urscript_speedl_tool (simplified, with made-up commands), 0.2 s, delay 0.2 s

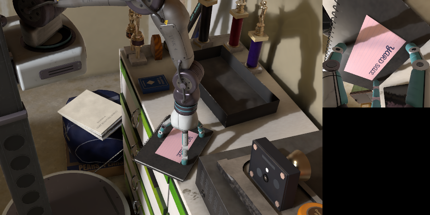R 85 779 763, 0 100 0, 89 0 -46, 119, tips 0 -68 123, 59 34 123, -59 34 123. Camera 801, 2 65 76, 100 -3 0

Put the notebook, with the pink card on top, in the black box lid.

speedl(in_tool([0.003, -0.025, 0.000, -0.01, 0.00, -0.29]), a=5)
rq_move(0)
set_thumb([0.000, 0.005, 0.005])
set_index([0.000, 0.000, 0.000])
set_middle([0.000, 0.000, 0.000])
